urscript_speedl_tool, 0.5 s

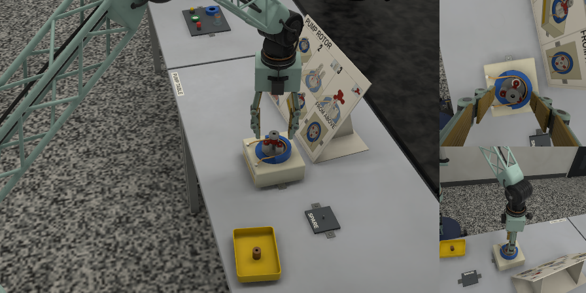R 127 994 1143, 0 100 0, 100 0 -6, 80. Camera 1140, -2 68 73, 100 3 0

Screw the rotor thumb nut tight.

speedl(in_tool([0.000, 0.000, -0.169, 0.00, 0.00, 0.00]), a=5)
rq_move(139)
